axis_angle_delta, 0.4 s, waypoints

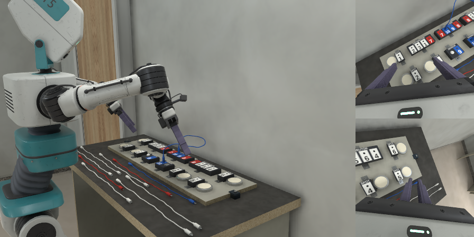R 469 -337 166, 16 -51 -84, -53 -77 36, 19. L 542 259 143, 53 -23 -82, -39 -92 0, 128. Base. Camera -234 -1322 554, 55 81 -21, 82 -56 -3

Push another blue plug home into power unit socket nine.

right position: -1.1 -2.5 -0.9; rotation: -0.19 0.70 0.69 26.1
left position: 0.0 0.0 0.0
base: 0.0 0.0 0.0
